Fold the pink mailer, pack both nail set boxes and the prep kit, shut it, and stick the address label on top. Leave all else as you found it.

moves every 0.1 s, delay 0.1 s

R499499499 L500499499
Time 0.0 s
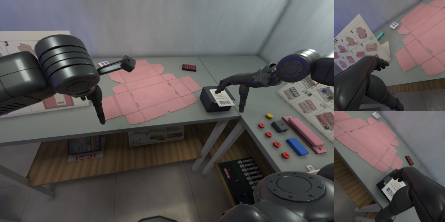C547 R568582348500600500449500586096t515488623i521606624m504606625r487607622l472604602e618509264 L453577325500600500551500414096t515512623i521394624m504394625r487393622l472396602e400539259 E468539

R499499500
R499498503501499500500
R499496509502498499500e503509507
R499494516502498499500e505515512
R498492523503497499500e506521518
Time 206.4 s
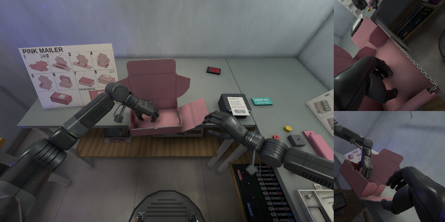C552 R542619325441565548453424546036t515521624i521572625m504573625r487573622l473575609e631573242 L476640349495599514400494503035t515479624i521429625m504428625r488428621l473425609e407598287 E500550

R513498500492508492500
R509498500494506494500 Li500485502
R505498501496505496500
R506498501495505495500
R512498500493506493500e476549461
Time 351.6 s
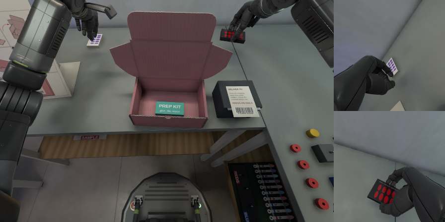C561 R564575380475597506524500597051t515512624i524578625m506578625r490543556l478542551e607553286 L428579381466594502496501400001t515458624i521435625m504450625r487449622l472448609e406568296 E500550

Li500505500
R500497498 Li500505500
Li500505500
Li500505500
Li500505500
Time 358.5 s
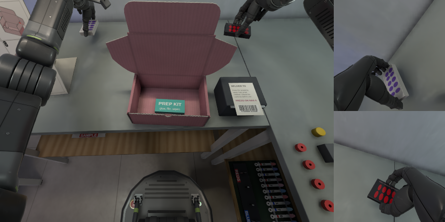C562 R565572375475597507524499597051t515512624i524578625m506578625r490543556l478542551e609551283 L418585404466594505497504400086t515507624i521405627m504407625r488410621l472408608e420558303 E500550

R505496489 L513485468498500498500
R506496489 L513488467498500498500
R506497489 L512490466498500498500t498489502
R506496489 L512490466497500498500
R505496489499499500500 L511490466497500497500
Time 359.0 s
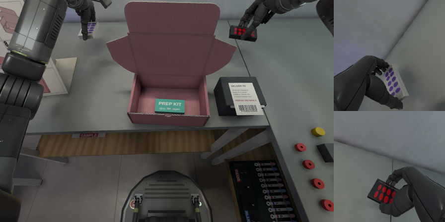C562 R568571370475597507524500597051t515512624i524578625m506578625r490543556l478542551e614551279 L425578387468595503497502400086t515507624i521405627m504407625r488410621l472408608e409565297 E500550

R505496489 L511490465498500496500
R505496489 L509489465499500494500
R506496489 L507489464499500493500
R505496489 L507489464499500492500
R505497489 L506490466499500492500t500489503m500511500e488505490
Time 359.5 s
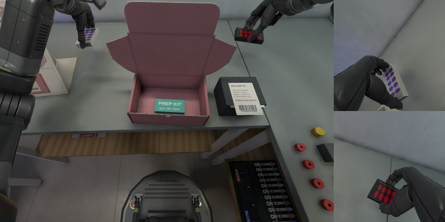C562 R571569364475597506523500597051t515512624i524578625m506578625r490543556l478542551e617551275 L430573368477597502496501400086t514507624i521405627m504407625r488410621l472408608e402570292 E500550

R503497493 L503494479
L501497492
hold
hold
hold
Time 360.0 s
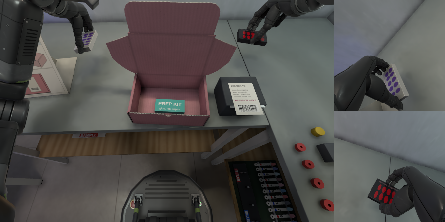C562 R572569362475597505523501597051t515512624i524578625m506578625r490543556l478542551e619551273 L432571361482598501496500400087t515508624i521405627m504407626r488410621l472408608e399571289 E500550

hold
L499499500
Lt499490502
hold
L500498499
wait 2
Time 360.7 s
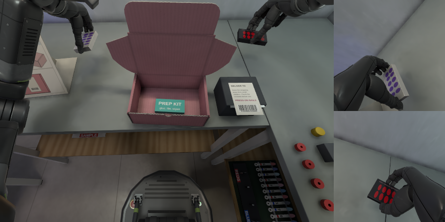C562 R572569362475597505523500597051t515512624i524578625m506578625r490543556l478542551e619551273 L432571361482598500496500400087t515508624i521405627m504407626r488410621l472408608e399571289 E500550

B496500500
B484498500
B468497499
L500495494 B456496499
B450496498
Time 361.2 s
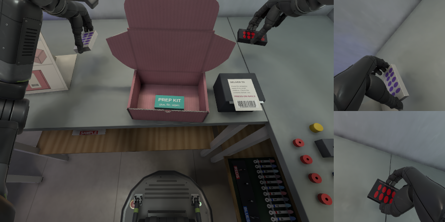C562 R572569361475597505523501597051t515512624i524578625m506578625r490543556l478542551e619550271 L432572360482598500496499400087t515508624i521405627m504407626r488410621l472408608e399570287 E500550

B453496498
B461496499
B475497500
R499502503500500500500
hold
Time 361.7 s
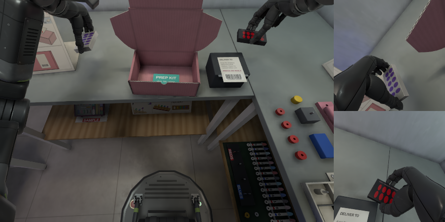C561 R572568363475597506523500597051t515512624i524578625m506578625r490543556l478542551e619551275 L432571362482598501497500400087t515508624i521405627m504407626r488410621l472408608e399571291 E500550

hold
hold
hold
hold
hold
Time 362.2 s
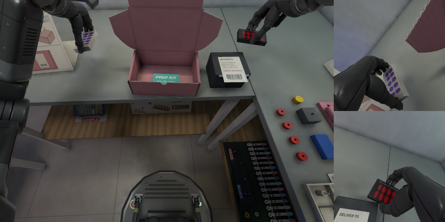C562 R572569362475597506523500597051t515512624i524578625m506578625r490543556l478542551e619551273 L432571361482598501496500400087t515508624i521405627m504407626r488410621l472408608e399571289 E500550

hold
hold
hold
hold
R500499499 L500500499
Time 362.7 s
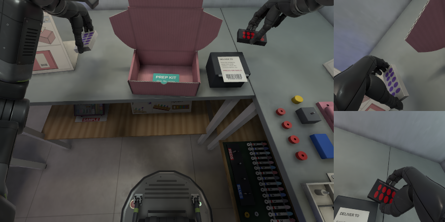C562 R572569362475597506523500597051t515512624i524578625m506578625r490543556l478542551e619551273 L432571361482598500496500400087t515508624i521405627m504407626r488410621l472408608e399571289 E500550

R500500499e499498500 Le501499498
Rt502514499m499493498e499496498 Le501496496
R499499499e498493497 L499499499e500493494
Re498492497 Le500493492
Re498490496 Le501491491
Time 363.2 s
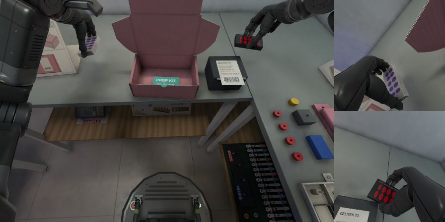C560 R572573364475597506523500597051t516512624i523578625m506577625r490543556l478542551e619553274 L432575364482598501496500400087t515508624i521405627m504407626r488410621l472408608e399573290 E500550

Re497489495 Le501490490
R500500499e497487495 Le501488489
Rt500515499e497486494 Le501487489
Re497485495 Le502486489
Re496485495 L500501499e502486489
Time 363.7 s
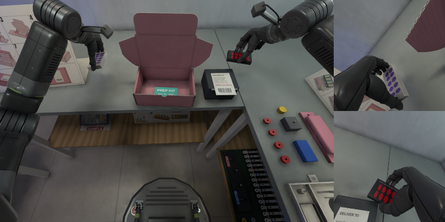C557 R572585371475597506523500597051t516512625i523578625m506577625r490543556l478542551e618558277 L432587370482598500496500400087t515508624i521405627m504407626r488410621l472408608e399579291 E500550

Re496485495 Lt499489502i500503500e502485489
Re496485496 Le502485490
Re496486496 Le503486491
Re496486496 L499499499e503486491
R500498499t499514498e496486497 Le503485491
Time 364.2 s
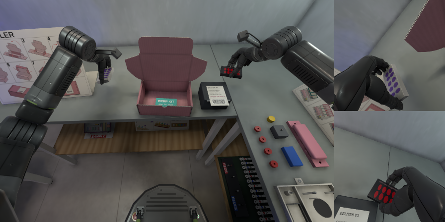C554 R573598377475597506523500597051t516512625i523578625m506578625r490543556l478542551e616563281 L432601377482598500496500400086t515508624i521406626m504408626r488410621l472408608e400584292 E500550

Re495485497 L499498499e503485492
Re496486497 Le503485493
Re496489498 Le502488494
R499499499e497492499 Le502491496
Re498493499 L500498499e502493497
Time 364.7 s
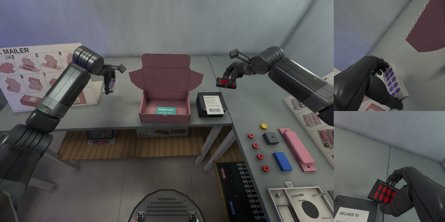C552 R573609381475597506523500597051t514512624i523578625m506578625r490543556l478542551e614567283 L432612381482598500496500400086t515508624i521406626m504408626r488410621l472408608e401588292 E500550

R499497499 Le501494498
hold
hold
Rt502514499
hold
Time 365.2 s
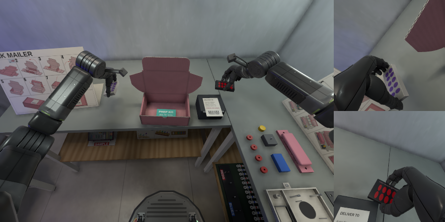C552 R573612382475597506523500597051t514512624i523578625m506578625r490543556l478542551e614567284 L432614382482598500496500400086t515508624i521406626m504408626r488410621l472408608e402588291 E500550

hold
hold
R493497480500498500500 L500498492500504501500
R486497461500497500500 L501497486501509501500
R483497452500496500500 L501497483501511501500
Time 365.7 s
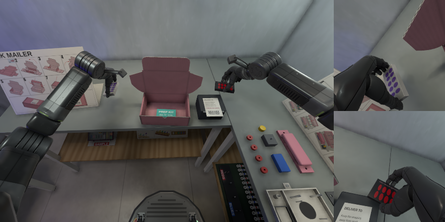C552 R571612376475597505521500598051t515512624i523578625m506578625r490543556l478542551e615567282 L432614380481598501492500400086t515508624i521406626m504408626r488410621l472408608e401588290 E500550

R481497454500496500500 L500497483500510501500
R473499461500496500500 L500498484500510502500
R464500469500496500500e500501498 L501498485500511502500
R457500481499496500500e490504511 L501499485500511501500
R453499490500496500500e483508520 L500498484500510501500
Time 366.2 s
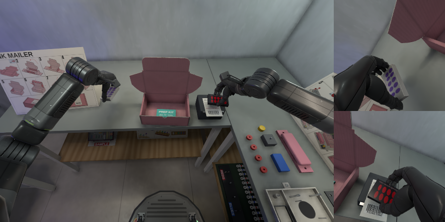C551 R556612357475597504515499599051t515512624i523578625m506578625r490543556l478542551e621568274 L433614372479598506472500404086t515508624i521406626m504408626r488410621l472408608e394589285 E500550

R451501493499497500500e478511524 L500498484501510501500
R452500495499497500500e475511525 L500497484501510501500
R451500497500497500500t500515498m501494498e471511526 L501497484500511501500
R452501499e469510526 L501498484500511501500
R452500503500499500500 L501497484501510502500
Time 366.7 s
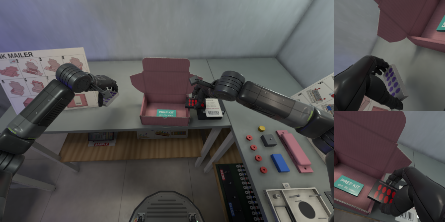C551 R530613355475597502509500600051t515512624i523578625m506578625r490543556l478542551e609574286 L433613364479597511454500411086t515508624i521406626m504408626r488410621l472408608e387588278 E500550

R452500505500499500500 L501497485500509502500
R453502506500499500500 L501498490500506501500
R454504507501499500500
R460515507e465508514
R471526507
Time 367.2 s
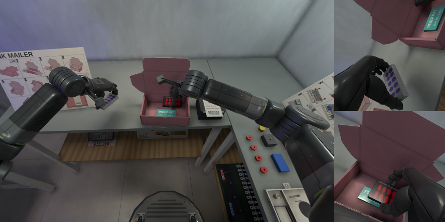C551 R504615359475597502507500600051t514512624i524578625m507578625r490543556l478542551e589578299 L433613359478596515444500417086t515508624i521406626m504408626r488410621l472408608e383586274 E500550

R485531505
R495532502500499501500
R501528501t502514499
R501522500
R501518500
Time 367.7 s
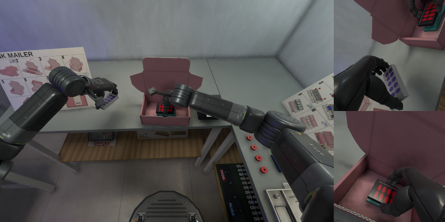C551 R498631362474597501506500600051t515512624i524578625m507578625r490543556l478542551e580585300 L433613359478597515444500417086t515508624i521406626m504408626r488410621l472408608e383586274 E500550

R501515499
R501509499
Re500498500
R501498500501501500500
R502498500
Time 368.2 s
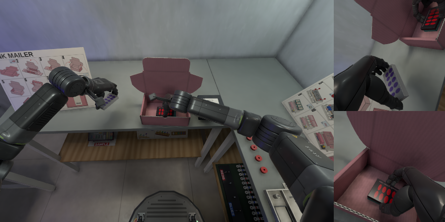C551 R498637362474597502507500600051t515512624i524578625m507578625r490543556l478542551e579588298 L433613359478597515444500417086t515508624i521406626m504408626r488410621l472408608e383587274 E500550

R501500498500500500500
hold
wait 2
R502499500 L502498499
hold
hold
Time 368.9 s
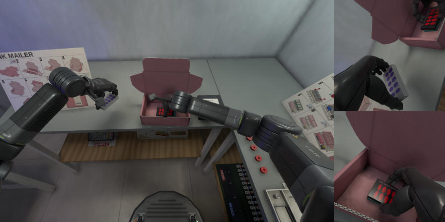C551 R498637362474597502507500600051t515512624i524578625m507578625r490543556l478542551e580588298 L433613359478597515444500417086t515508624i521406626m504408626r488410621l472408608e383587274 E500550

hold
Rt500507500i500496500m500497500
Rt501500500i500499500m500499500
Rt500499500i500501500m500501500
Rt500499500i500502500m500502500
Rt500499500i500503500m500503500
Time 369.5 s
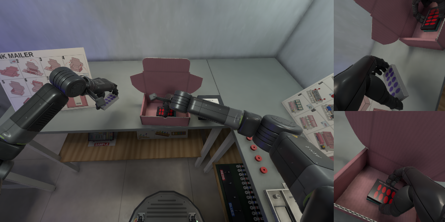C551 R499637362474597502507500600055t515510625i524580625m507579625r490543556l478542551e580588298 L434613359478597515444500417086t515508624i521406626m504408626r488410621l472408608e384587274 E500550

Rt500498500i500503500m500503500
Rt500495500i500507500m500507500r500498504l500498503
Rt500497500r500499504l500499503
Rr500498507l501498506
Rl501499503
Rr500500503
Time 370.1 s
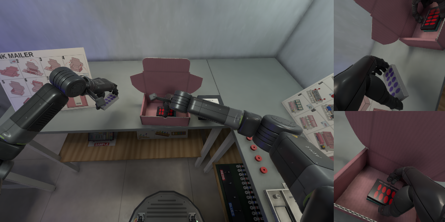C551 R499637362474597502507500600066t515506625i524587625m507587625r490541560l478540554e580588298 L433613359478597515444500417086t515508624i521406626m504408626r488410621l472408608e384587274 E500550

Rr500500502l500500502
Rr500500502
hold
R501486498r500500502l501500502
R501463497
R503446497 L507498499500505500500
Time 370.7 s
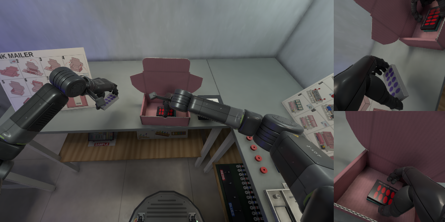C551 R499633362474597502507500600066t515506625i524587625m507587625r490541566l479540559e580587299 L433613359478597515444500417086t515508624i521406626m504408626r488410621l472408608e384587274 E500550

R505443495500500501500e510475510 L518498497501514500500
R518453491500500504500 L526497496502521500500
R537470486500501509500 L528497496503523500500
R551483482501502512500 L529496496503522500500
R556491480501502514500e561498457 L529497496502522500500
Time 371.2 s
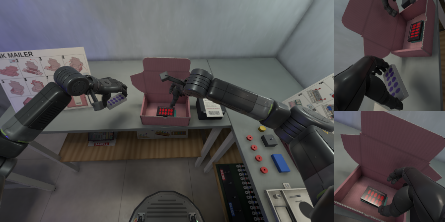C552 R509610357466594504508499600066t515506625i524587625m507587625r490541566l479540559e592578298 L445612358484596523422502438086t515508624i521406626m504408626r488410621l472408608e385586276 E500550

R556490484501502515500 L531497497502522500500
R555483493501502516500 L535499498502522500500
R553478503501502517500 L539501500502520500500
R549474510501502518500 L541500502501517500500
R549471513502502518500 L544501503501515500500
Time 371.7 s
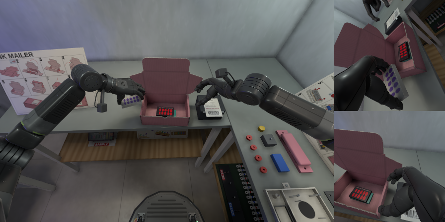C551 R537601353441580508513500599066t515506625i524587625m507587625r490541566l479540559e619574274 L463612358495595531404503473086t515508624i521406626m504408626r488410621l472408608e391588283 E500550

R548471513502502518500 L544501503501513500500
R537477510502502514500 L543502503502512500500
R518488504 L543502503502512499500
R503496500 L542505503501512499500
L539511503501512500500
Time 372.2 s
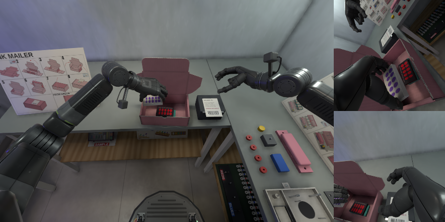C551 R554590358425564512515499599066t515506625i524587625m507587625r490541566l479540559e627566261 L487614360503594533400504497086t515508624i521406626m504408626r488410621l472408608e406590294 E500550

L529520502501509500500
L514529501501505500500
L504531499
L499525498
L499520499
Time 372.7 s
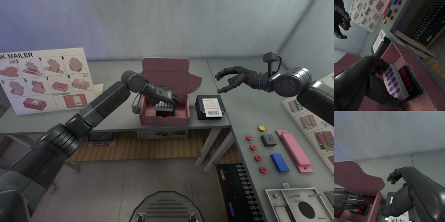C551 R554590358425565512515500599066t515506625i524587625m507587625r490541566l479540559e628566261 L498627361506594534400503509086t515508624i521406626m504408626r488410621l472408608e417594296 E500550

L499516500
L499511499
L499505499
hold
hold
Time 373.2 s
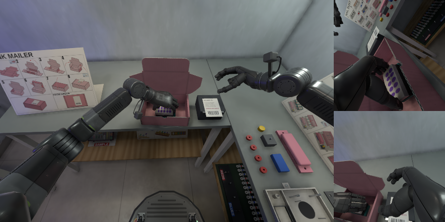C551 R554590358425565512515500599066t515506625i524587625m507587625r490541566l479540559e628566261 L498634361506594534400503508086t515508624i521406626m504408626r488410621l472408608e418597294 E500550

L499498499
hold
hold
R497498499 L497498499
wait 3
L499500500t499491502i500501501m501508500
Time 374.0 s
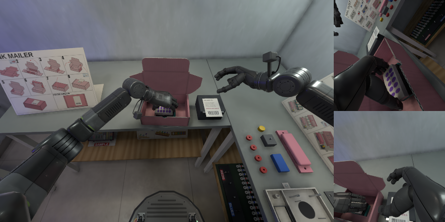C551 R553590358425565512515500599066t515506625i524587625m507587625r490541566l479540559e627566262 L497633361506594534400503508086t515508624i521406626m504408626r488410621l472408608e418596294 E500550

Lt500497501i500501500m500503500
L499500499t500501500i500499500m500499500r500499500
Lt500501500m500499500r500498500l500499499
R499499499 Lt500501500i500498500m500498500r500497500l500498499
L499495499t500501500i500497500m500498500r500497500l500496499
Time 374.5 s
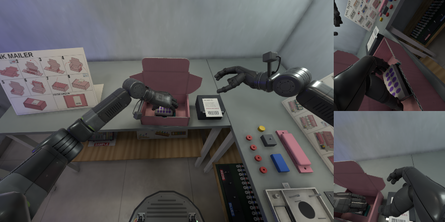C551 R553590358425565512515500599066t515506625i524587625m507587625r490541566l479540559e627566262 L497634361506594534400503508090t515511624i521405627m504406626r488409621l472408608e418597294 E500550

L500477499t500504498i500494499m500493500r500493500l500496498
L499457498t500505498i500492498m500488499r500487500l500491495
L497448497499498499500t500503499i500493498r500487500l500490495
L493450496497496497500t500500501
L482461495492489492500i500498499
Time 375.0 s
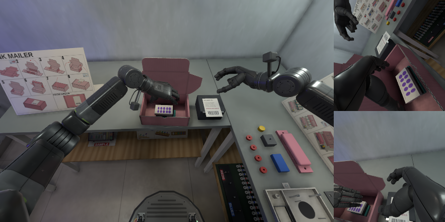C551 R553590358425565512515500599066t515506625i524587625m507587625r490541566l479540559e627566262 L497617360506594533400505506096t515515622i521395625m504394625r488394622l472399604e416592297 E500550

L470476493487482488500
L465487492485479486500
L467492493485480487500i500497499
L480496496491488492500
L493498498497496497500
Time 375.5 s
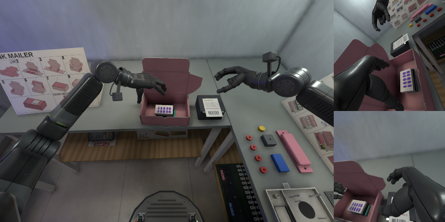C551 R553590358425565512515500599066t515506625i524587625m507587625r490541566l479540559e628566262 L483607357519597515407522472096t515513622i521396625m504393625r488393622l472395602e405592291 E500550

hold
hold
L499500499
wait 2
Li501499500r500507501l500501501
Li502499500m501500500r500539496l502521507
